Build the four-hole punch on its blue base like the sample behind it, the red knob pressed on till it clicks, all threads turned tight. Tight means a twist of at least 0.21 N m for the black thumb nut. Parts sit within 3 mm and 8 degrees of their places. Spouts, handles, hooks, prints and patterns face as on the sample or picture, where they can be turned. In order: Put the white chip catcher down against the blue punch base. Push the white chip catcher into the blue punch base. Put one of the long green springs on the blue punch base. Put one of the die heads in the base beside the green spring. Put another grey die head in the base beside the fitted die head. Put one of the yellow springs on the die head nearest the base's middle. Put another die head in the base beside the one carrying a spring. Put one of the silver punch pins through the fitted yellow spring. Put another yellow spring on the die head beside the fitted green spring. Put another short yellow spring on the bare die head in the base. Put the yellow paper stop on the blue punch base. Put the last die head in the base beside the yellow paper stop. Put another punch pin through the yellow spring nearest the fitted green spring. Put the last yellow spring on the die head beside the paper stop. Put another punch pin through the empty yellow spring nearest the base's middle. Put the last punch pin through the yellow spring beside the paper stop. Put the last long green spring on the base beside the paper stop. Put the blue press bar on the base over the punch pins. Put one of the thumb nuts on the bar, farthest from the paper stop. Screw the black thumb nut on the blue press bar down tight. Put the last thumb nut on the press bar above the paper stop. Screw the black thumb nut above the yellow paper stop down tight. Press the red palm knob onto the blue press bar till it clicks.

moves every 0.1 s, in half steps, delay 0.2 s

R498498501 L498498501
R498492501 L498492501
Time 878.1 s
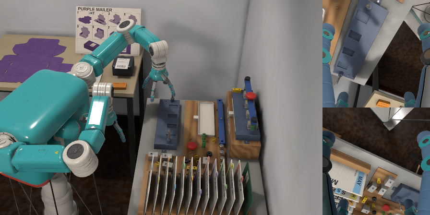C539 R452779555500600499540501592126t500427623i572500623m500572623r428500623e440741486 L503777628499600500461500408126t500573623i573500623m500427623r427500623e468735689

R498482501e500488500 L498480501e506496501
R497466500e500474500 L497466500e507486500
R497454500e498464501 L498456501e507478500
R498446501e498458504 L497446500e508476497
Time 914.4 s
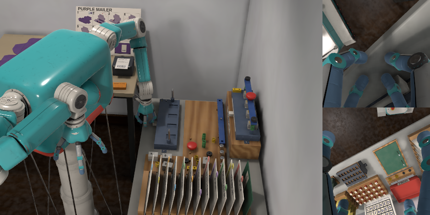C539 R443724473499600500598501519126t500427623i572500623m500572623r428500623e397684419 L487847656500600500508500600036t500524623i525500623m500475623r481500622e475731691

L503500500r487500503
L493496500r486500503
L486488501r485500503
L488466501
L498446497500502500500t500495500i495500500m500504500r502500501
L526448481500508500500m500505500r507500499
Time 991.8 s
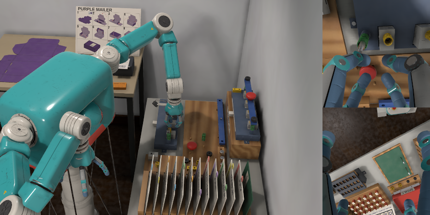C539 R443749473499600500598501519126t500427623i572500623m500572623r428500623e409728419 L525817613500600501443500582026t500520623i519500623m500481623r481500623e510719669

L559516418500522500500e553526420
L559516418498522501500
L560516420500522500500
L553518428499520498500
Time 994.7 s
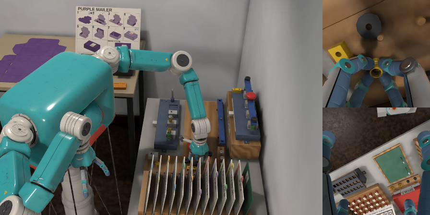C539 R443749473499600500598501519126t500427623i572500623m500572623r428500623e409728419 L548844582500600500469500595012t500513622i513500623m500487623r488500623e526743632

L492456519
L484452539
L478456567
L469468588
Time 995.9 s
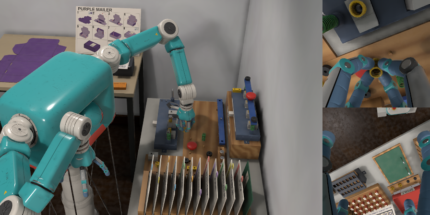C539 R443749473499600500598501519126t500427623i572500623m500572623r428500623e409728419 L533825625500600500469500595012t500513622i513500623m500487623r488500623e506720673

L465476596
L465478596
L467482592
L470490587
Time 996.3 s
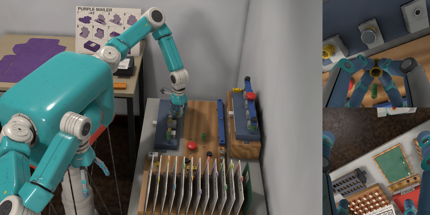C539 R443749473499600500598501519126t500427623i572500623m500572623r428500623e409728419 L525820647500600500469500595012t500513622i513500623m500487623r488500623e490712683

L478516561
L487538532
L497540512
L500532503
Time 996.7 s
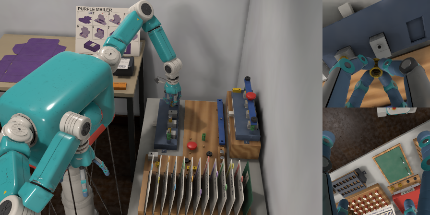C539 R443749473499600500598501519126t500427623i572500623m500572623r428500623e409728419 L520821663500600500469500595012t500513622i513500623m500487623r488500623e484710686

L498516501
hold
hold
hold
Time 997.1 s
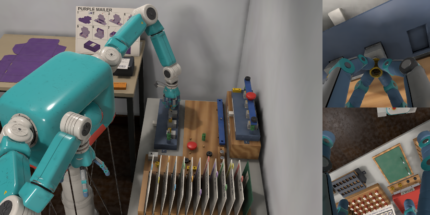C539 R443749473499600500598501519126t500427623i572500623m500572623r428500623e409728419 L520827664500600500469500595012t500513622i513500623m500487623r488500623e488712685

L502502496
L504506492
L504508495
L502510499
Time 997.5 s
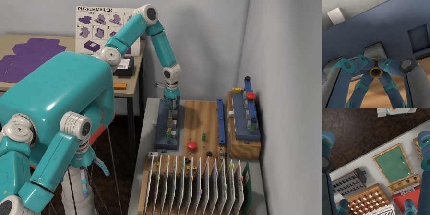C539 R443749473499600500598501519126t500427623i572500623m500572623r428500623e409728419 L520828663500600500469500595012t500513622i513500623m500487623r488500623e489713684

L500510500
L497508500i486501492m500513493r514501492
L497506500i486501492r514501492
Lt500491496i487501493r514501492
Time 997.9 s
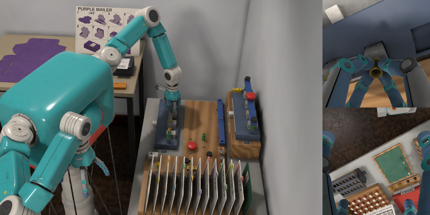C539 R443749473499600500598501519126t500427623i572500623m500572623r428500623e409728419 L520830662500600500469500595011t500512622i512500622m500487623r488500623e490714684

L498504501i487501493r515501492
Li487501493r514501492
Li487501493r514501492
L498498501i487501493r514501492
L498492501i487501493r514501492
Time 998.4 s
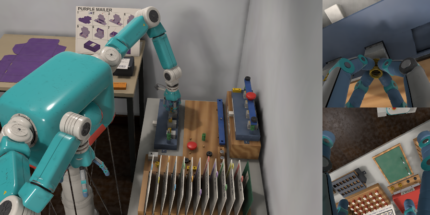C539 R443749473499600500598501519126t500427623i572500623m500572623r428500623e409728419 L521830662500600500469500595012t500512622i512500622m500487623r488500622e490714684

Lt500491495i487501493r514501492
Li487501493r514501492
L497496500i487501493r514501492
Li487501493r514501492
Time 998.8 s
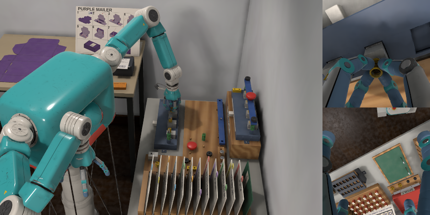C539 R443749473499600500598501519126t500427623i572500623m500572623r428500623e409728419 L520830663500600500469500595012t500512623i513500622m500487623r488500622e490714684

L498498501i487501493r514501492
L498502501i487501493r514501493
L500504503i487502493r514502493
L500504503503500500500i487502493r514502492
L498506504i487502493r514502492
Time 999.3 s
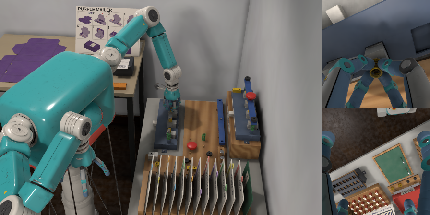C539 R443749473499600500598501519126t500427623i572500623m500572623r428500623e409728419 L520830663500600500469500595012t500512622i513500622m500487623r488500623e490714684

Li487502493m500514493r514502492
Li487502494r514502493
Li487502494r514502493
Li487502494r514502493
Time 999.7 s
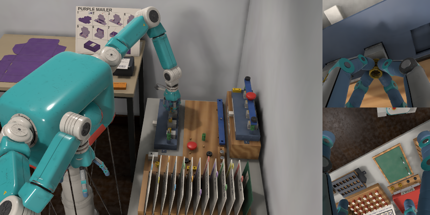C539 R443749473499600500598501519126t500427623i572500623m500572623r428500623e409728419 L520830663500600501469499595011t500512622i512500622m500487623r488500622e491714684

Li487501493r514501492
L498498504i487501493r514501492
L498492504i487501493r514501492
Li487501493r514501492
Li487501493r514501492
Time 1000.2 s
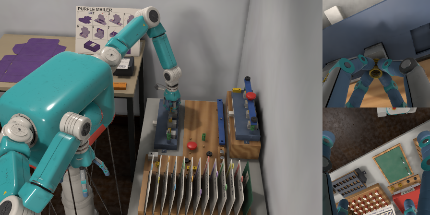C539 R443749473499600500598501519126t500427623i572500623m500572623r428500623e409728419 L520830663500600501469499595012t500512622i513500622m500487623r488500622e490714684

Li487501493r514501492
Li487501493r514501492
Li487501493r514501492
L500500500i487501493m500514492r514501492
L500504500498500501500i487501493r514501492
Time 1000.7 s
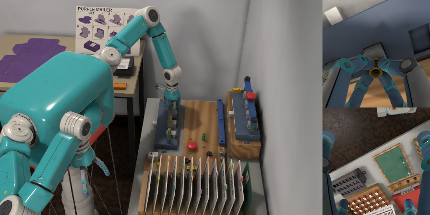C539 R443749473499600500598501519126t500427623i572500623m500572623r428500623e409728419 L520830663500600501469499595012t500512622i513500622m500487623r488500622e490714684

L500506500i487501493r514501492
L500504500i487501493r514501492
L500502500499500498500i487501494r514501493
Li487501493r514501493
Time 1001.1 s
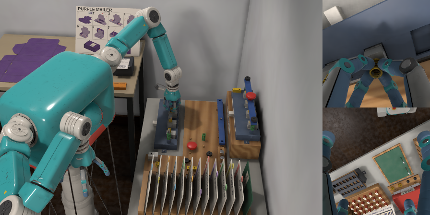C539 R443749473499600500598501519126t500427623i572500623m500572623r428500623e409728419 L520831663499600500469499595012t500512622i513500622m500487622r488500622e491715684

Li487501493m500513493r513501493
Li486502493r514502493
Lt500493497i490501495m500510495r510501495
Lt500498499i496500499m500504499r504500499
Lt500501500i501500500m500499500r499500500
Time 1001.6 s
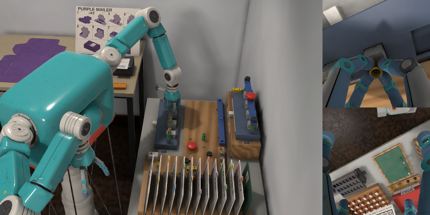C539 R443749473499600500598501519126t500427623i572500623m500572623r428500623e409728419 L520831663500600500469500595012t500512622i513500622m500487622r488500622e491715684

Lt500502500i502500500m500498500r498500500
Lt500503500i503500500m500497500r497500500
Lt500504500i504500500m500496500r496500500
L498498501
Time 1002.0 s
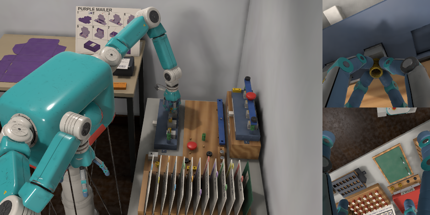C539 R443749473499600500598501519126t500427623i572500623m500572623r428500623e409728419 L520831663500600500469500595017t500515623i515500623m500485623r485500623e491715684

Lm500497500r497500500
Lt500501500i502500500r498500500
Lt500501500m500498500r498500500
hold
Lt500501500
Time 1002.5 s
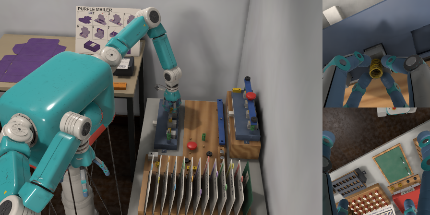C539 R443749473499600500598501519126t500427623i572500623m500572623r428500623e409728419 L520831663500600500469500595026t500520623i519500623m500481623r481500623e491715684

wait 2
L500496500
L500484500
L499470498
L501452494500498500500
L502442483500496500500t500505500i505500500m500495500r495500500
L508458454500490500500t500513500i513500500m500487500r487500500
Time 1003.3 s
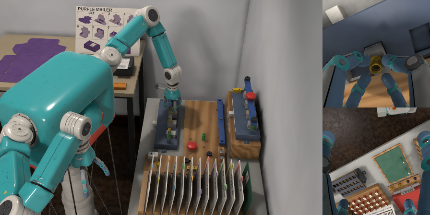C539 R443749473499600500598501519126t500427623i572500623m500572623r428500623e409728419 L520827663500600500469500595026t500520623i519500623m500480623r481500623e487711685

L516482425500484500500t500512500i513500500m500487500r487500500
L523498408500480500500t500508500
L524508402500480500500
L521510402500480500500e569528456
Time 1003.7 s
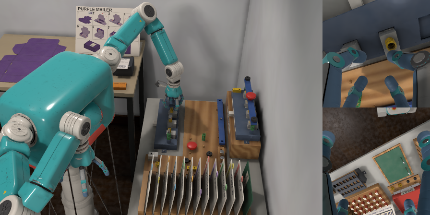C539 R443749473499600500598501519126t500427623i572500623m500572623r428500623e409728419 L523820650500600500460500592048t500531623i530500623m500470623r470500623e491712683

L521510404500478500500
L523510403499478498500
L521512402497480500500
L521512402498480501500
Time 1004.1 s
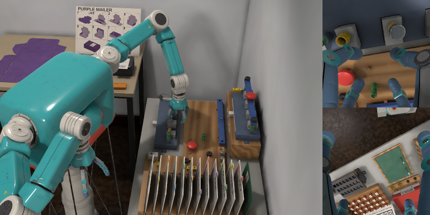C539 R443749473499600500598501519126t500427623i572500623m500572623r428500623e409728419 L528823629500600500446500584053t500533623i533500623m500467623r467500623e506719672

L521510402500478500500
L523510400500478500500
L521510402500478500500
L521510402499480498500
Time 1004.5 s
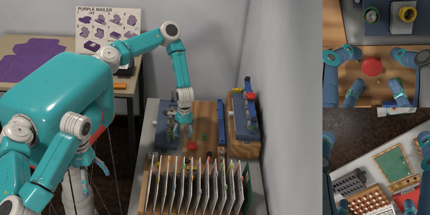C539 R443749473499600500598501519126t500427623i572500623m500572623r428500623e409728419 L533826607500600500433500575053t500533623i533500623m500467623r467500623e518726657

L521510404499480498500
L519510411500480500500e527524420
L517508420500482500500
L512504443499488498500
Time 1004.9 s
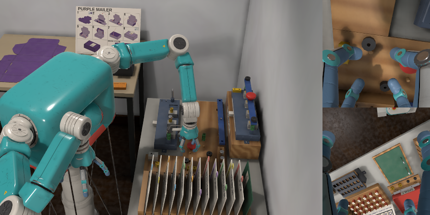C539 R443749473499600500598501519126t500427623i572500623m500572623r428500623e409728419 L538829585500600500422500563053t500533623i533500623m500467623r467500623e526733640

L506502468499494498500
L502498486
hold
L500498500500500500500
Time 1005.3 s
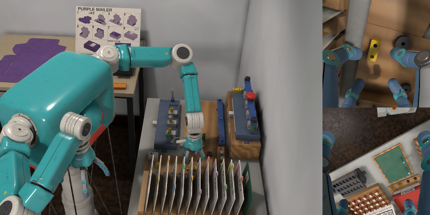C539 R443749473499600500598501519126t500427623i572500623m500572623r428500623e409728419 L541830574500600500418500557053t500533623i533500623m500467623r467500623e527735632

hold
hold
hold
hold
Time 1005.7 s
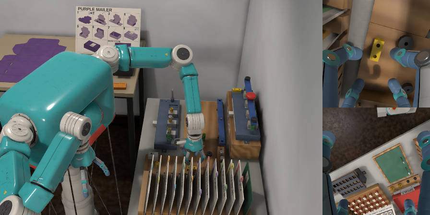C539 R443749473499600500598501519126t500427623i572500623m500572623r428500623e409728419 L541830574500600500418500557053t500533623i533500623m500467623r467500623e527736632

L497496502
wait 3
L500508500
L500520500
L498536501
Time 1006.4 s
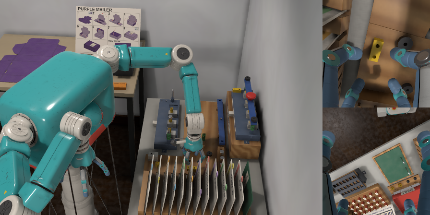C539 R443749473499600500598501519126t500427623i572500623m500572623r428500623e409728419 L541830574500600500418500557053t500533623i533500623m500467623r467500623e527736632

L500550500
L500550500
L498542501t500496500i496500500m500503500r504500500
L498528501t500495500i495500500m500504500r505500500
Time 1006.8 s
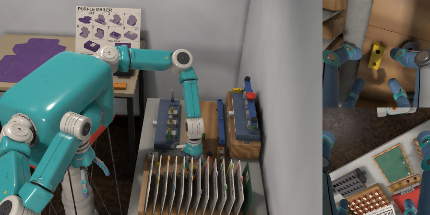C539 R443749473499600500598501519126t500427623i572500623m500572623r428500623e409728419 L541840574500600500418500557053t500533623i533500623m500467623r467500623e527743629

L500518500t500495500m500504500
Lt500495500i495500500m500504500r505500500
L497500500t500495500i495500500m500504500r505500500
Lt500495500i495500500m500504500
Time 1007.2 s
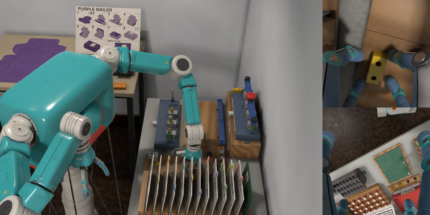C539 R443749473499600500598501519126t500427623i572500623m500572623r428500623e409728419 L541846574500600500418500557044t500528623i529500623m500470623r471500623e526747628

Lt500495500i495500500m500504500r505500500
Lt500495500i495500500m500504500r505500500
Lt500495500i495500500m500504500r505500500
Lt500495500i495500500m500504500r505500500
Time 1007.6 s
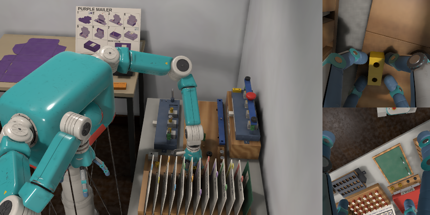C539 R443749473499600500598501519126t500427623i572500623m500572623r428500623e409728419 L541846574500600500418500557033t500522623i523500623m500475623r477500623e526747628

Lt500501500i501500500m500504500r505500500
L500496503m500500501r505500500
L498486501t500495498i493500497m500504498r505500498
L498470501t500487495i483500493m500514494r514500493e505476504
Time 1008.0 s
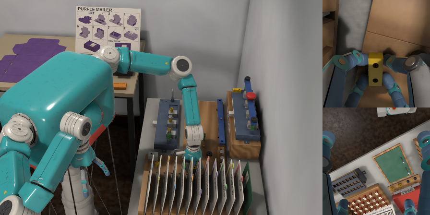C539 R443749473499600500598501519126t500427623i572500623m500572623r428500623e409728419 L541846574500600500418500557029t500520624i522500624m500478623r481500624e526746628

L498446507t500482492i475500488m500523488r522500487
L494430519t500483491i475500486m500524487r523500486
L488438547m500522488
L480456580
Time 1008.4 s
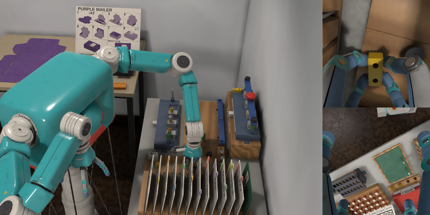C539 R443749473499600500598501519126t500427623i572500623m500572623r428500623e409728419 L541838575500600500418500557024t500517623i519500623m500480622r483500622e527739632

L475470596
L473478600
L473480600
L474480602e456464578
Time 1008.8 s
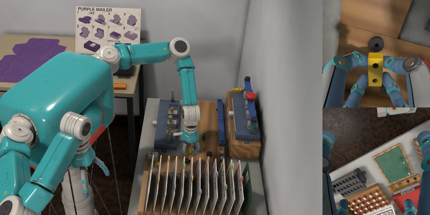C539 R443749473499600500598501519126t500427623i572500623m500572623r428500623e409728419 L537829592500600500418500557024t500517623i519500623m500480622r484500622e522730651

L474482602e452458573
L475480601e446462571
L474480602
L473482600
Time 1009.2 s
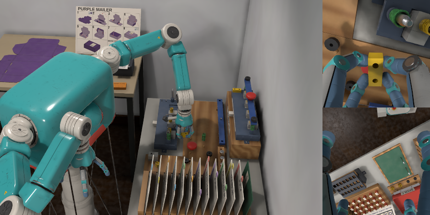C539 R443749473499600500598501519126t500427623i572500623m500572623r428500623e409728419 L531825615500600500418500557024t500517623i519500623m500480622r484500622e511722668

L473480600
L474480602
L474482602
L474482602
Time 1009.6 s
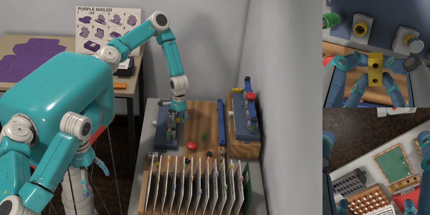C539 R443749473499600500598501519126t500427623i572500623m500572623r428500623e409728419 L525821637500600500418500557024t500517623i519500623m500480622r484500622e495714681

L474480599
L473480600
L472480603t500483491i475499486m499521489r521499488
L474482602e441478514
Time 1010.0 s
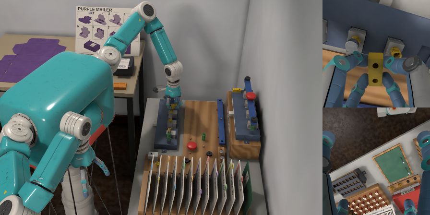C539 R443749473499600500598501519126t500427623i572500623m500572623r428500623e409728419 L520817659500600500417500556024t500517623i519500623m500480622r484500622e480707687

L474488599
L476496595
L480512580
L486530558i475499486m499521489r521499488
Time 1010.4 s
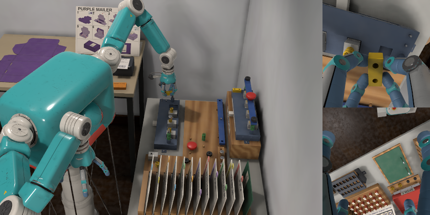C539 R443749473499600500598501519126t500427623i572500623m500572623r428500623e409728419 L514815682500600500417500556023t500517623i519500623m500480622r484500622e470703689

L492544536i475499486m499521489r521499488
L496552521i475499486m499521489r521499488
L497558510i475499486m499521489r521499488
L498556504i475499486m499521489r521499488
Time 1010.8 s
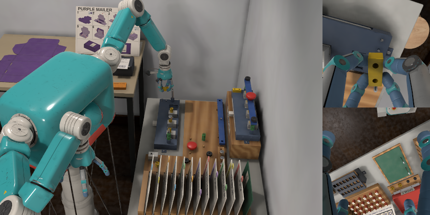C539 R443749473499600500598501519126t500427623i572500623m500572623r428500623e409728419 L511822693500600500417500556023t500517623i519500623m500480622r484500622e476707689

L498546501i475499486m498521489r521499488
L500532500i475499486m498521489r521499488
L497514500i475499486m498521489r521499488
L498502501i475499486m498521489r521499488
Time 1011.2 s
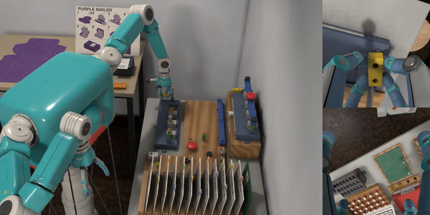C539 R443749473499600500598501519126t500427623i572500623m500572623r428500623e409728419 L511834694500600500417500556023t500517623i519500623m500480622r484500622e486713686

Li475499486m498521489r521499488
Li475499485m498521489r521499488
Li475499485m498521489r521499488
Li475499485m498521489r521499488
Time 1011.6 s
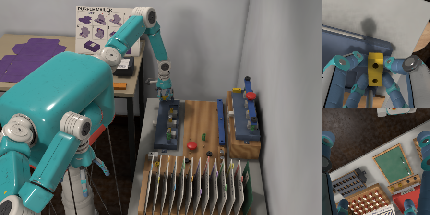C539 R443749473499600500598501519126t500427623i572500623m500572623r428500623e409728419 L511835694500600500417500556023t500517623i519500623m500480622r484500622e487714686

L499496498i475499485m498521489r521498488
L500496497i475499485m498521489r521498488
Li475498485m498521489r521498488
Lt500483490i475498485m498521489r521498488
Li475498485m498521489r521498488
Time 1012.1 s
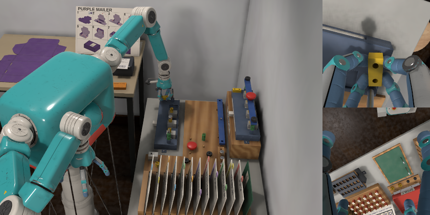C539 R443749473499600500598501519126t500427623i572500623m500572623r428500623e409728419 L511835694500600500417500556023t500517623i519500623m500480622r484500622e486714686

Li475498485m498521489r521498488
L498500501500506500500i475498485m498521489r521498488
L498502501500518500500i475498485m498521489r520498488
L500504503500528500500i475498485m498521489r520498488
L500506503500532500500i475498485m498521489r520498488
L500508503500526500500i475498485m497521489r520498488
